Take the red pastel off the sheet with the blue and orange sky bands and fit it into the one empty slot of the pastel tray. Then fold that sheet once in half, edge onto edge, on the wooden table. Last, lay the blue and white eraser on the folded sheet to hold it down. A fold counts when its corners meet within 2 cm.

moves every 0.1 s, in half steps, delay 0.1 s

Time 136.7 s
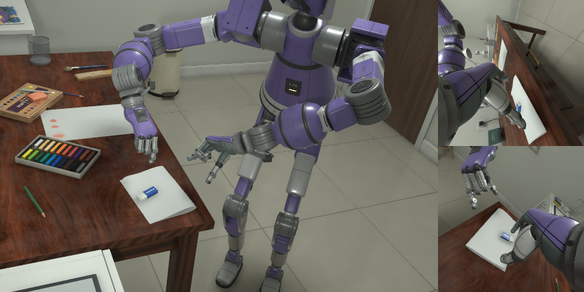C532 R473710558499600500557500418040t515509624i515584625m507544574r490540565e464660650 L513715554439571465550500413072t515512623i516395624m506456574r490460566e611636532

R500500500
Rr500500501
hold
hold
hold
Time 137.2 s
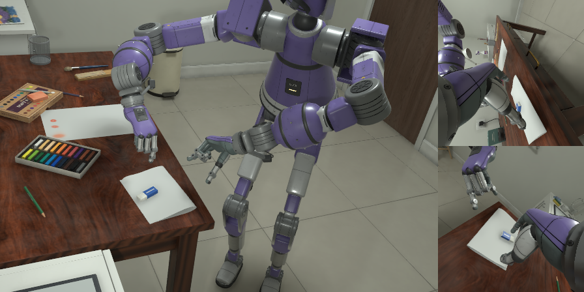C532 R472709559500600500556500417040t515509624i515584625m507544574r490540566e464659650 L513715554439571465550500413072t515512623i516395624m506456574r490460566e610636532

hold
R500500500
hold
hold
hold
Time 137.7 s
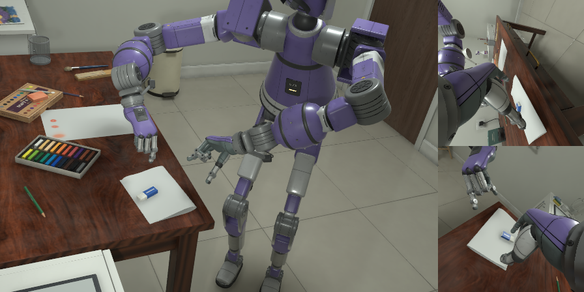C532 R472709559500600501556501417040t515509624i515584625m507544574r490540566e464659650 L513715554439571465550500413072t515512623i516395624m506456574r490460566e610636532

done
